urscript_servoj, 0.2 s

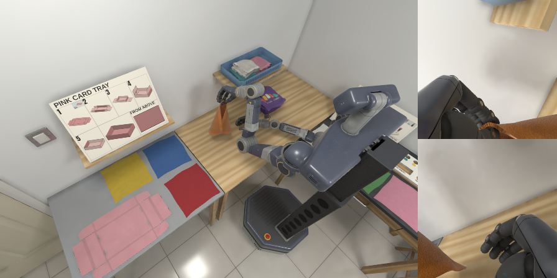R joints 33 18 -64 79 57 -16 33, 554 53 105, 19 92 -35, 98 -19 4, 35, tips 15 22 124, 21 72 125, 4 72 125, -12 72 122, -28 74 109. L joints -2 61 -13 97 -13 -107 -21, 585 199 389, 24 49 -84, -96 26 -13, 0, tips 15 -38 125, 21 -51 126, 4 -49 125, -13 -47 122, -27 -49 110. Torso joints 584. Base. Camera -64 766 1225, 47 -35 -81, -57 -82 2
servoj([0.5803, 0.3108, -1.1219, 1.3800, 0.9981, -0.2756, 0.5715]) # right
rq_move(163) # right
set_thumb([0.015, 0.022, 0.124]) # right
set_index([0.021, 0.072, 0.125]) # right
set_middle([0.004, 0.072, 0.125]) # right
set_ring([-0.012, 0.072, 0.122]) # right
set_little([-0.028, 0.074, 0.109]) # right
servoj([-0.0287, 1.0566, -0.2208, 1.6850, -0.2326, -1.8726, -0.3635]) # left
rq_move(255) # left
set_thumb([0.015, -0.038, 0.125]) # left
set_index([0.021, -0.051, 0.126]) # left
set_middle([0.004, -0.049, 0.125]) # left
set_ring([-0.013, -0.047, 0.122]) # left
set_little([-0.027, -0.049, 0.110]) # left
set_torso([0.584])
set_base([0.000, 0.000, 0.0000])

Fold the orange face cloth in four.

servoj([0.4459, 0.3196, -1.0205, 1.3200, 0.8836, -0.2203, 0.6868]) # right
set_middle([0.004, 0.071, 0.125]) # right
set_little([-0.028, 0.073, 0.109]) # right
servoj([-0.0358, 1.0424, -0.2030, 1.7443, -0.2119, -1.8488, -0.3486]) # left
set_thumb([0.017, -0.058, 0.117]) # left
set_index([0.020, -0.038, 0.121]) # left
set_middle([0.004, -0.045, 0.123]) # left
set_base([0.000, 0.000, 0.0001])
